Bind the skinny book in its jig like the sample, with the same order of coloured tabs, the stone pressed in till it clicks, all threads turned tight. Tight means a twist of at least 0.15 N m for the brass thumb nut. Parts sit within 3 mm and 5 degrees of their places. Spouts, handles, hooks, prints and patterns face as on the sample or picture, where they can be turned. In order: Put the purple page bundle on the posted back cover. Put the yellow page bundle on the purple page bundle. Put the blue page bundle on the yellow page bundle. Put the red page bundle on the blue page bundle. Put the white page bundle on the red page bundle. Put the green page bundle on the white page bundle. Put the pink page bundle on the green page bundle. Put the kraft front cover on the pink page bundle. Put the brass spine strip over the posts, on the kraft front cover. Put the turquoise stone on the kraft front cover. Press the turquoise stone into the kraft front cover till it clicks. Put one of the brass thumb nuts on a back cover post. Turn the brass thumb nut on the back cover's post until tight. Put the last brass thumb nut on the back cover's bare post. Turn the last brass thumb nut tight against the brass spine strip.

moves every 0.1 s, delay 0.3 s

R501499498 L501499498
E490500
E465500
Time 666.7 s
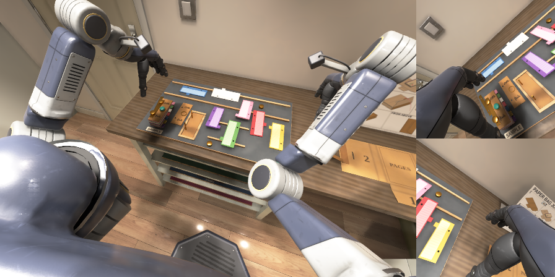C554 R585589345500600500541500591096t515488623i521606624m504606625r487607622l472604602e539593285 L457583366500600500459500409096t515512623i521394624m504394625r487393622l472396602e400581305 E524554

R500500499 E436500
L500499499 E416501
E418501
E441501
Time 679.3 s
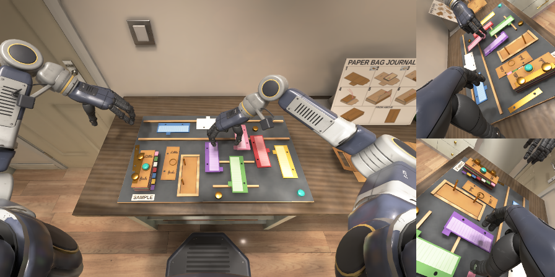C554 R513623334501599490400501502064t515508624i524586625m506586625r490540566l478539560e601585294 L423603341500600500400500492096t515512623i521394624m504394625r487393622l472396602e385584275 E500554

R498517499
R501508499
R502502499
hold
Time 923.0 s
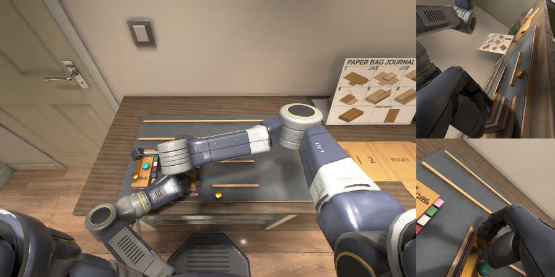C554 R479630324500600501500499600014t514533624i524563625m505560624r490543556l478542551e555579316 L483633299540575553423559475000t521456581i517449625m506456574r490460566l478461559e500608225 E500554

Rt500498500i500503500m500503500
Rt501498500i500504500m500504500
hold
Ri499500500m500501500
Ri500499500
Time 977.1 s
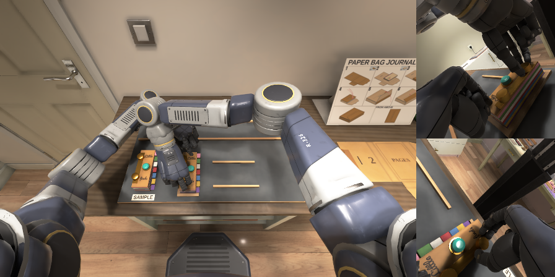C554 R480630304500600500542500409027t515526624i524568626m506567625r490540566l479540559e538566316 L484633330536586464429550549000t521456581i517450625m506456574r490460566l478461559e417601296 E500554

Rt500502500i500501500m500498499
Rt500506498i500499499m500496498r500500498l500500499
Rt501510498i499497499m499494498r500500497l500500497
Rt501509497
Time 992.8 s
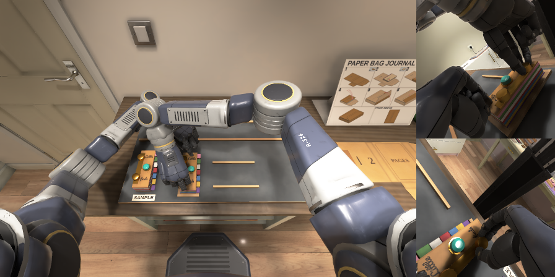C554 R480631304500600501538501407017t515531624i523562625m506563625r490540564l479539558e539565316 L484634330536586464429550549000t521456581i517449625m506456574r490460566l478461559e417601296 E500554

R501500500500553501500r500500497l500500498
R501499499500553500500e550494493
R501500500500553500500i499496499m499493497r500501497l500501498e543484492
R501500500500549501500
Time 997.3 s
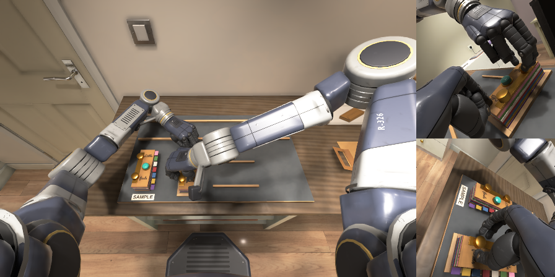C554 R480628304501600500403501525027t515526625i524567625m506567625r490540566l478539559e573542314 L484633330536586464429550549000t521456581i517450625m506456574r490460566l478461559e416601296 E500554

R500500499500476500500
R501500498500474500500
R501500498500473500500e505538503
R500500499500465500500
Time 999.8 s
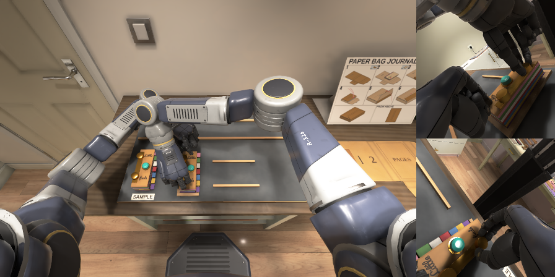C554 R479629304500600500542500409020t515529625i524564625m506563626r490540566l478539559e537562316 L484632330536586464429550549000t521456581i517450625m506456574r490460566l478461559e416601296 E500554

R502499499500551501500l500500498e552504502
R501500499500552500500r500500497l500500498e550499499
R501500499500552500500t501508498r500500497l500500498
R501500499500552501500e547490493
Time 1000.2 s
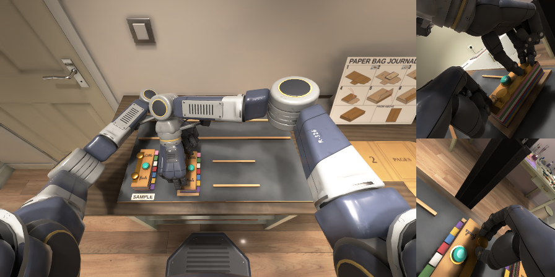C554 R479629304500600501499501400017t515531624i523563625m506563625r490540562l479539556e549564318 L484632330536586464429550549000t521456581i517449625m506456574r490460566l478461559e417601296 E500554

R501500500500551501500i500498500r500501497l500501498
R501499500500545501500e526474493
R500499500500537501500i500497499
R500500500500532500500r499501499l500501499e494451496
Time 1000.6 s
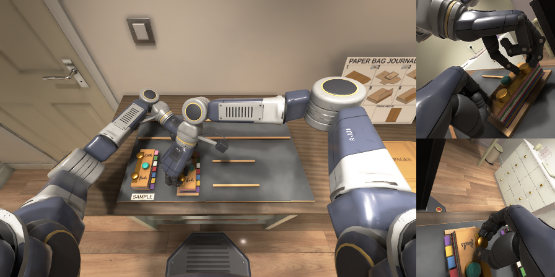C554 R479629304501600501423501436017t515531624i523563625m506563625r490540559l479540553e573559315 L484632330536586464429550549000t521456581i517450625m506456574r490460566l478461559e416601296 E500554

R500500500500528500500t502506499
R501500500501521500500t502505499i500498500r500502500
R501500500500515500500l500500501 Li499497500
R501500500500513500500r500501501e479473494
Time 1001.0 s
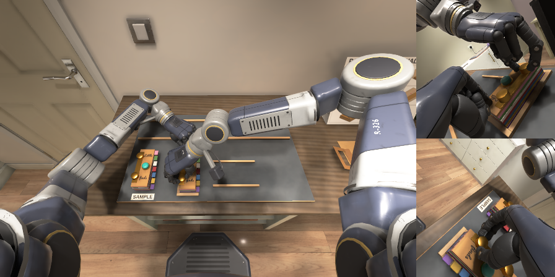C554 R479629304500600500401500486017t514532624i524563625m506564626r490541557l478541552e572539313 L484632330536586464429550549000t521456581i517450625m506456574r490460566l478461559e416601297 E500554

R501500499500513500500t503506499i499497499
R501500498500513500500i498496499
R501500498500513500500t503507498i498495498r500500499l501500499
R501499499500513500500
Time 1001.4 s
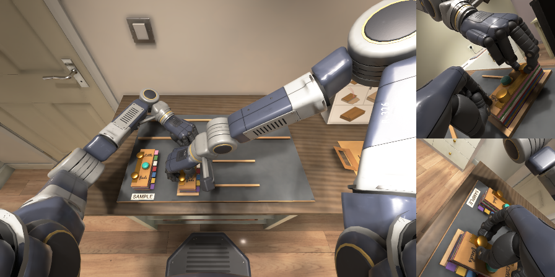C554 R480629305500600501400500506017t514532624i525564625m506563625r490543557l478541552e565528311 L484632330536586464429550549000t521456581i517450625m506456574r490460566l478461559e416601297 E500554

R501500499500517500500
R501500499500531500500e506540509
R501499499500539501500
R500499499501527501500
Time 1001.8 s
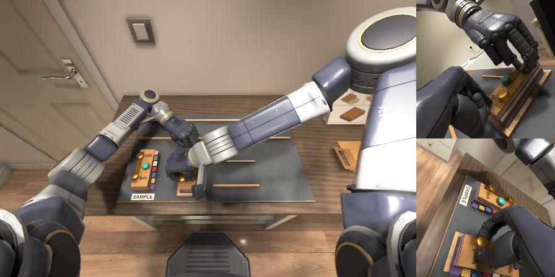C554 R479629304501600500403500525017t515532624i524564625m506563625r490543557l478541552e568535313 L484632330536586464429550549000t521456581i517449625m506456574r490460566l478461559e416601296 E500554

R500499499
hold
Rt505508498m500497499r500501499
hold
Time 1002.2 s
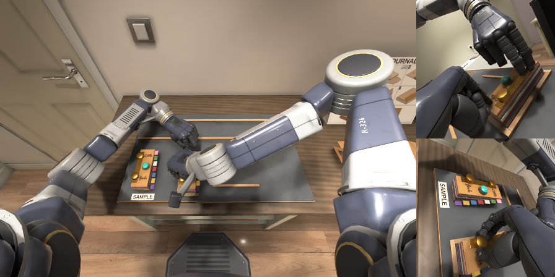C554 R480630304500600500423499563016t514531624i524564625m506561625r490543557l479541551e568550316 L484632330536586464429550549000t521456581i517449625m506456574r490460566l478461559e416601296 E500554

hold
Rt506515496i499491498m500494498r500499501
Rt506523492i498487496m499490496
R500500498499514500500t506524491i498486496r499500500e489504503
R500500498499535500500t506524491i498486495m499490496
R499500499500548500500t507524491i497485495m500492496e453523506
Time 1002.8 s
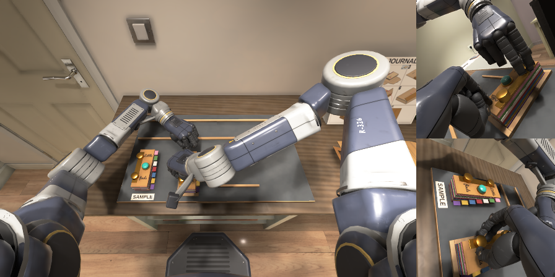C554 R480629304500600501423499564015t514532624i524564625m506560625r490543556l479541551e568550316 L484632330536586464429550549000t521456581i517450625m506456574r490460566l478461559e416601296 E500554

R499500499501553500500
R500500499501540499500e458518499
R500499499500519499500t511524491m500493497l500501500
hold
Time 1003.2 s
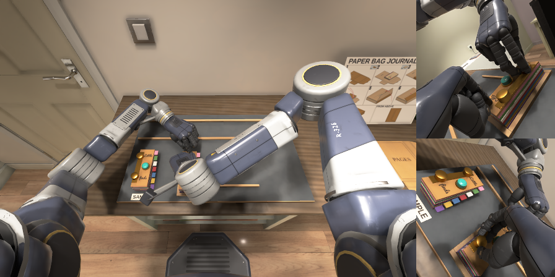C554 R479630304499600500465500594013t512533624i524563625m505559624r490543556l478541551e556556318 L484632330536586464429550549000t521456581i517450625m506456574r490460566l478461559e416601296 E500554

hold
Rt512521492
Rt506510497i499493498m500498499
Rt499500500i499500500m500501500
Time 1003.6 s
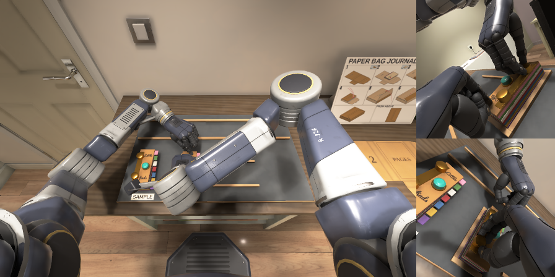C554 R480630304500600500491500600010t511535623i524563625m505557623r489543556l478542551e546560318 L484632330536586464429550549000t521456581i517450625m506456574r490460566l478461559e416601297 E500554

Rt500498500i500502500m500502500
Rt500497500i500503500m500503500 Li499496500
Rt501497500i500504500m500504500
Rt503495500m500507501r500499502l500499502
Rt504495501i500501500m501508502r500498504l500499503
Ri500499500r501497504l501498505
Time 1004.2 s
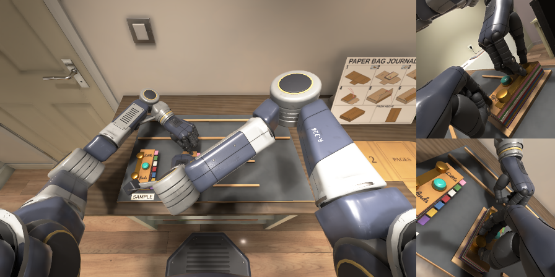C554 R480629304500600500491500600016t510531623i524566625m505559623r489543556l478542551e546560318 L484632330536586464429550549000t521456581i517450625m506456574r490460566l478461559e416601297 E500554

R501499500501486500500t503498501m501502501r500499505l501499503
R501496500500464500500r500500504l501498503e539481502
R502496499500450500500r500500504l501499503e554474499
R502497499500446501500r500500502e555474493 Li500498500
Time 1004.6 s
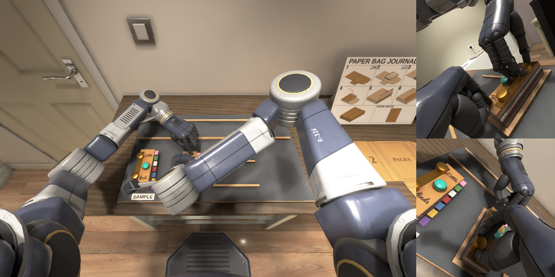C554 R479629304500600500489500599027t513526624i523568626m506568625r490540561l478540555e546560318 L484632330536586464429550549000t521456581i517449625m506456574r490460566l478461559e417601296 E500554

R502500498500448501500r500500502l500500502
R501502498499452500500e530468490
R501503499499459500500e508461490
R500500501500477501500 Li499497500
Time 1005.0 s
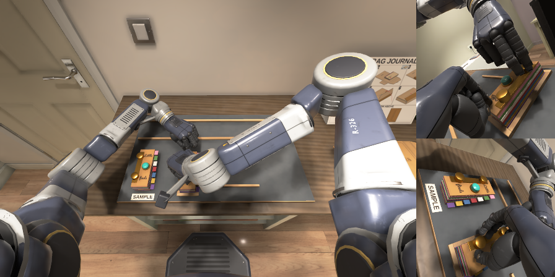C554 R479628304501600500426500567027t515526625i523567626m507567625r490540565l479539559e564551317 L484632330536586464429550549000t521456581i517450625m506456574r490460566l478461559e416601296 E500554

R499499501500493502500
R500500500500499501500
R501500499
Rt500506500i500494500m500495500
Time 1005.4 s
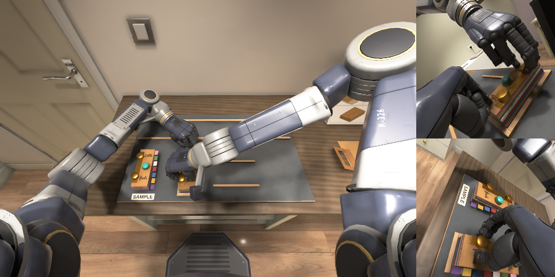C554 R480629304500600501403500526027t515526625i523567626m507567625r490540566l478539559e571538313 L484632330536586464429550549000t521456581i517449625m506456574r490460566l478461559e417601296 E500554

R500500499
R499501499t500506500i500497500m500495500
Ri500498500m500499500
R501501499500504500500t501512496i499493498m499495498r500500499l501500499
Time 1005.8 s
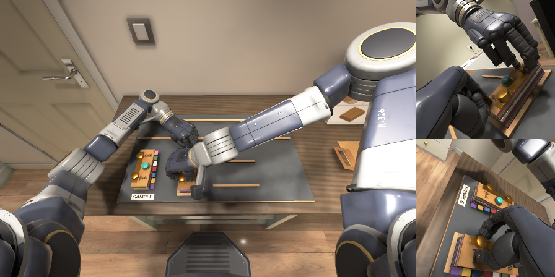C554 R479629304500600500403500526022t515529625i524565626m507565625r490540566l478539559e571538313 L484632330536586464429550549000t521456581i517450625m506456574r490460566l478461559e416601296 E500554

R501501498499519499500t502521492i498488496m499491496r500500497l501500497e502523505
R501501499500535500500t503522492i498488496m499490496e495536508
R500500500501545500500t504521492i498487495m500489495r500500497l501500497
R500499501501552500500t507523491i497486495m500487494r500500497l501501498e462532510
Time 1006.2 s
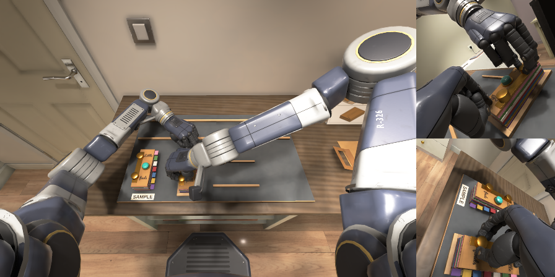C554 R479630304500600500405500531016t514532624i524563626m506563625r490540565l479539559e571540314 L484632330536586464429550549000t521456581i517450625m506456574r490460566l478461559e416601297 E500554

R500499500500543500500t510526489i497485494m500487494l501501498
R499499499501521500500t512527489i497484494r500500497l500500498
R500499499501506500500l500500498
Rt514527488r500501497l500500498
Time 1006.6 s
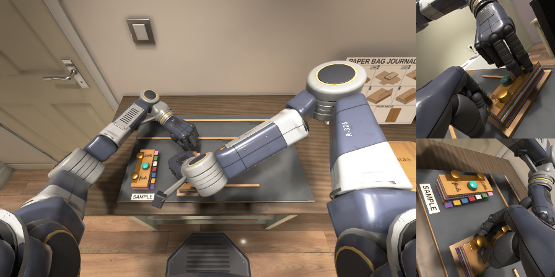C554 R479630304500600500450500587012t508534623i524562625m506560624r490540561l479540555e559557318 L484632330536586464429550549000t521456581i517450625m506456574r490460566l478461559e416601296 E500554

hold
Rt508514496i497492498m500494498r500500499
Rt500499500i500499500m500499500r500499501l500500501
Rt500498500i500501500m500501500
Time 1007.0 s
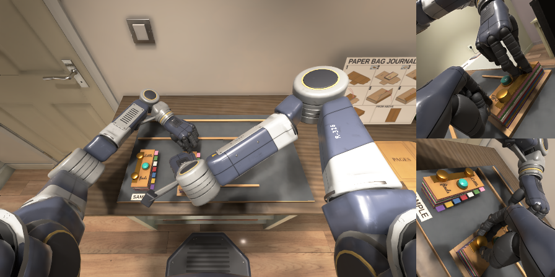C554 R479630304500600500455499589011t509535623i525562625m506560624r490541558l479540553e557558318 L484632330536586464429550549000t521456581i517450625m506456574r490460566l478461559e416601296 E500554

Rt500497500i500502500m500503500r500500501
Rt501497500i500504500m500504500
Rt503494500i499506499m500506500r500500502l500500502
Rt505494501i499504499m500505500l501499502
Rt505496501i499502500r500500502l501498503
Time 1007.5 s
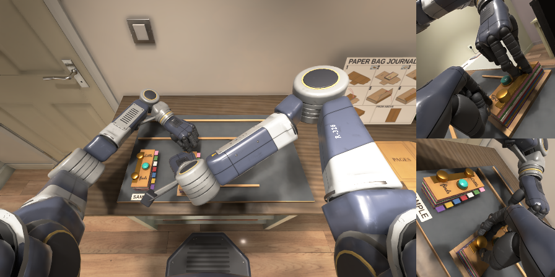C554 R479630304500600500455499589017t507531623i525564626m506563625r490540559l479540553e557558318 L484632330536586464429550549000t521456581i517450625m506456574r490460566l478461559e416601296 E500554

Rt504498501r500500502l501499503
Rm500500501r500500502l500500502
Rr500500502
Rt501500500r500500502l500500501
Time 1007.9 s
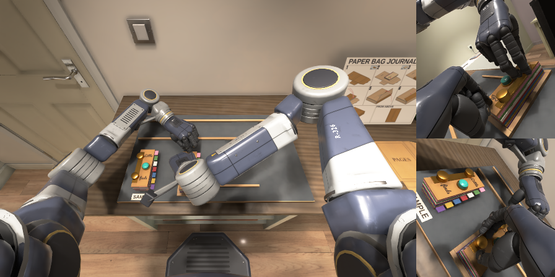C554 R479630304500600500455500589028t513525624i524569625m506568625r491540562l479538557e557558318 L484632330536586464429550549000t521456581i517450625m506456574r490460566l478461559e416601296 E500554

R500499499r500500502l500500502
Rr500500502
Ri499500500
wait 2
R501498499t500497500i500503500m500503500 L500494499
R501496499 L500483499
R501489499 L497470498500499501500i500498500
R503481500500499500500e508486499 L491463498501497504500i500499500
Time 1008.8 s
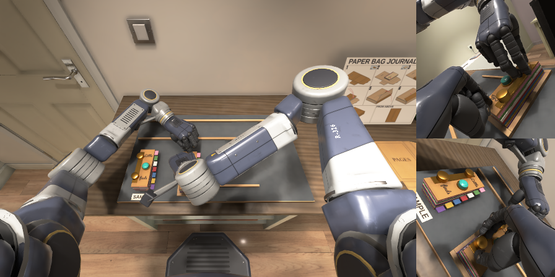C554 R479630304500600500455500589029t515525624i523569625m506568626r491540566l479539559e557558318 L484632330536586464429550549000t521456581i517450625m506456574r490460566l478461559e416601296 E500554

R513474505500493500500e529477496 L474467498502491509500i500499500e473487491
R525471511500486500500e554473489 L458475498504484514500i500499500e463486481
R538475518500480500500e577475476 L450481498505481516500e461487474
R546483521500475500500e585477462 L450483498505480516500e465488473
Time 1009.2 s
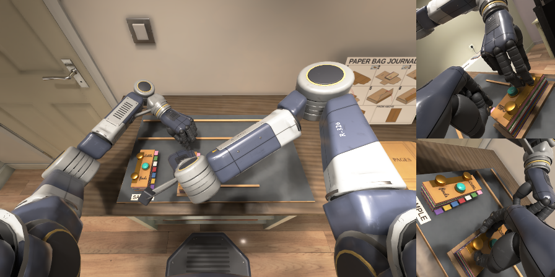C554 R480623305500600500453500588034t515522624i524571625m506571626r491540566l479539559e562551317 L481619330533588467425546547000t521456580i517452624m506456574r490460566l478461559e409596295 E500554

R545487520500476500500e572474456 L456485499505482514500i500498501e471488475
R540489519500479500500e555486459 L462487499505484512500e477489478
R536490518500481500500e546506463 L463489499505486510500e481490479
R535490518500481500500e539516467 L464489499506486509500i499500500e483491479
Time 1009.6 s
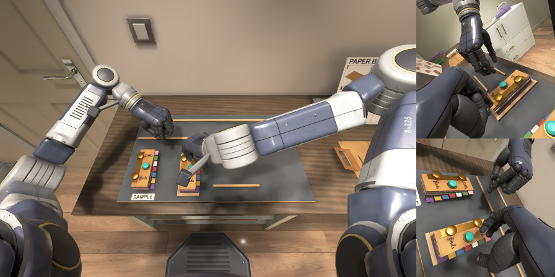C554 R494615312500600500431500573034t515522624i524572625m506571626r491540566l479539559e588543308 L461612330521596479408527528000t521456580i518453624m506456574r490460566l478461559e397593286 E500554

R535490518500480500500e532526471 L466489499506486509500e484491479
R537490518500479500500e526539476 L469490499506487508500e487492481
R542489519500477500500 L475492499505490506500e490494484
R541489518500477500500 L483494499504493504500
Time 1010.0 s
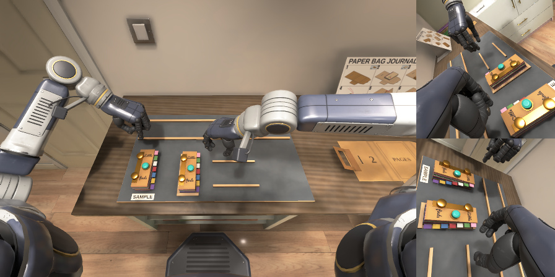C554 R510610320500600500413500549034t515522624i524572625m506571626r491540566l479539559e608542291 L444608331509599491401510507000t521456581i517452625m506456574r490460566l478461559e387589276 E500554

R531491513500481500500 L492497499
R518494508500488499500 L498499499500499501500
R508497503501494499500
hold
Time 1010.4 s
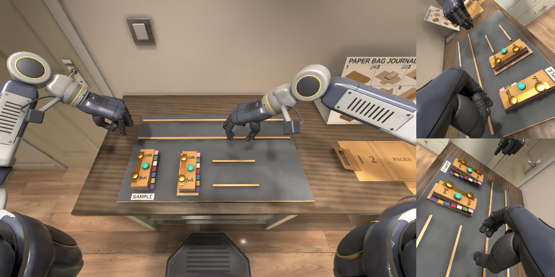C554 R527605329499600500402499520035t515522624i524572625m506571626r491540566l479539559e617557282 L433604331501600500400501492000t521456581i517452625m506456574r490460566l478461559e383586268 E500554

R500500499500500500500
hold
hold
hold
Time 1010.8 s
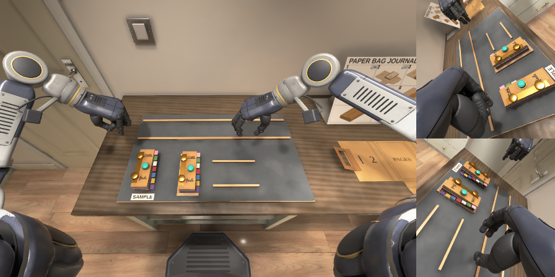C554 R532604331500600500400499508035t515522624i524572625m506571626r491540566l479539559e617559281 L432604331500600500400500491000t521456581i517452625m506456574r490460566l478461559e382586268 E500554

hold
hold
R499500499
hold
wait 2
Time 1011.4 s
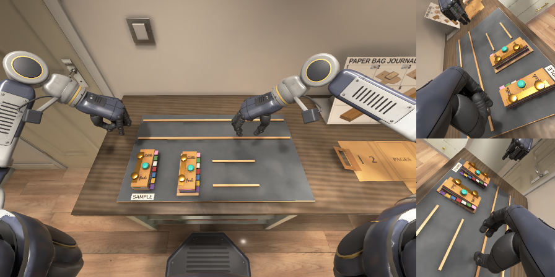C554 R532604331500600500400500509035t515522624i524572625m506571626r491540566l479539559e617559282 L432604331500600500400500491000t521456581i517452625m506456574r490460566l478461559e382586268 E500554

hold
hold
hold
hold
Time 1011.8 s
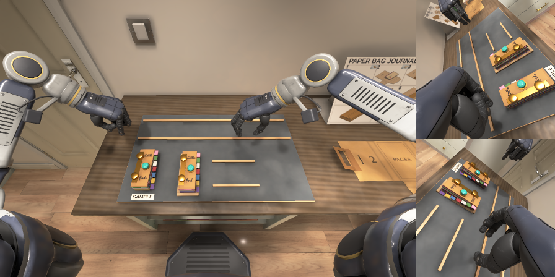C554 R532604331500600500400500509035t515522624i524572625m506571626r491540566l479539559e617559282 L432604331500600500400500491000t521456581i517452625m506456574r490460566l478461559e382586268 E500554

hold
hold
hold
hold
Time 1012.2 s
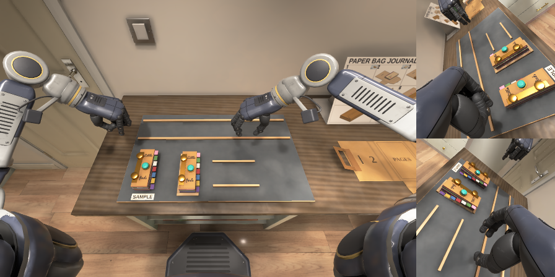C554 R532604331500600500400500509035t515522624i524572625m506571626r491540566l479539559e617559282 L432604331500600500400500491000t521456581i517452625m506456574r490460566l478461559e382586268 E500554

done
